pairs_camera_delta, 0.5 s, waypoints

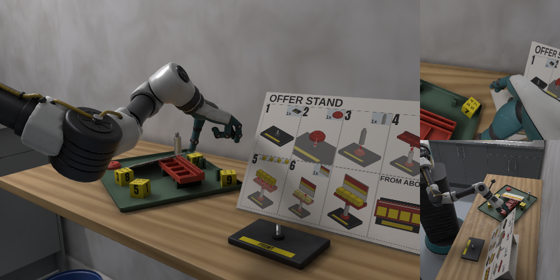R 11 5 1113, 4 85 53, 92 -23 30, 96, tips 15 -12 123, 23 106 124, 6 106 125, -10 40 66, -21 39 60. Base. Camera 424, -4 -97 -25

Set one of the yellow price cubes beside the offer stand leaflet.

position x=-35 y=+1 z=+36 rotation rx=+10.0 ry=+13.6 rz=+3.3 thumb thumb_x=+0 thumb_y=+0 thumb_z=+0 index index_x=+0 index_y=+0 index_z=+0 middle middle_x=+0 middle_y=+0 middle_z=+0 ring ring_x=+0 ring_y=+0 ring_z=+0 little little_x=+0 little_y=+0 little_z=+0 | base forward=+0 left=+0 turn_left=+0.0
